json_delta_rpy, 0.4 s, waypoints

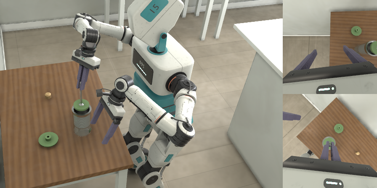R 462 -23 1129, 27 14 -95, 46 -89 0, 9. L 478 241 1090, 41 0 -91, 0 -100 0, 116. Base. Camera 892 1199 2244, -40 -63 -66, -88 47 8

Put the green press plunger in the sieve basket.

{"right": {"position": {"x": -0.5, "y": 0.2, "z": -70.7}, "grip": 0.00}, "left": {"position": {"x": -0.2, "y": 0.0, "z": 0.2}}}
